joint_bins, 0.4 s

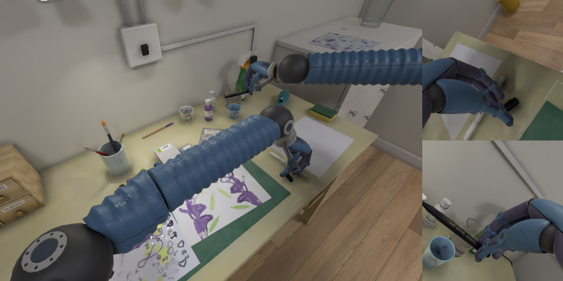R joints 123 68 -119 105 36 -50 77, 855 -516 908, 41 -11 -90, 88 -23 43, 6, tips 15 29 144, 23 50 142, 6 51 143, -10 44 138. L joints 93 -6 -89 84 95 -58 -21, 553 -407 777, 1 4 -100, 31 95 4, 25, tips 15 -22 145, 23 -61 142, 6 -61 142, -10 -62 137. Torso joints 224. Camera 364 48 1313, 59 -44 -68, -61 -79 -1

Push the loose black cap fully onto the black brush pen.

128 128 128 128 128 128 128 0 128 128 128 128 128 128 128 128 128 128 128 128 126 128 126 127 127 130 127 55 128 128 128 128 128 128 128 128 128 128 128 128 127
